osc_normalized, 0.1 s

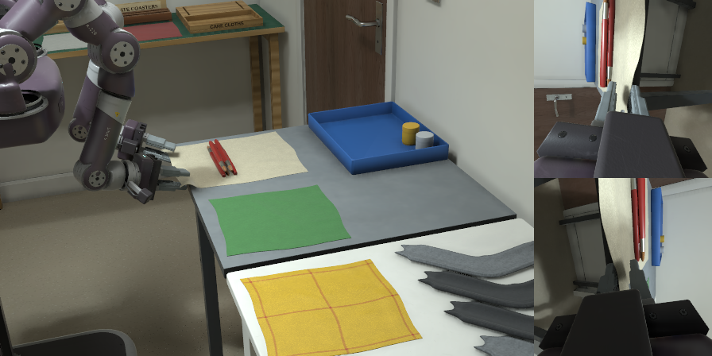R 386 -85 12, 90 28 -34, 33 10 94, 22. L 382 82 13, 90 -29 -33, -32 10 -94, 22. Base. Camera 204 -1672 766, 21 88 -43, 96 -26 -5

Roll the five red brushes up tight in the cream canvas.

[-0.004, -0.003, -0.003, 0.002, -0.006, -0.007, 0.63, 0.001, -0.002, -0.003, 0.000, 0.000, 0.000, 0.62, 0.000, 0.000, 0.000]
